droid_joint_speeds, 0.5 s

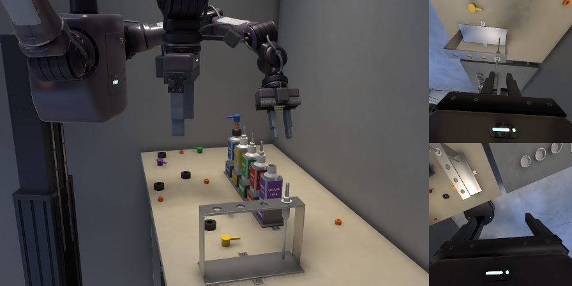R joints 5 136 3 115 -74 44 120, 376 -402 449, 0 0 -100, 0 -100 0, 110. L joints 103 19 -102 80 -54 18 87, 582 -58 331, 14 -47 -87, 95 30 -1, 26. Torso joints 819. Base. Camera 489 -1134 634, -7 95 -29, 100 8 1

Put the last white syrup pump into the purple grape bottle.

[0.00, 0.00, 0.01, 0.01, 0.00, 0.00, 0.01, 0.00, -0.19, -0.57, -0.11, -0.57, 0.15, -0.01, 0.02, 0.77, 0.001, 0.000, 0.000, 0.000]
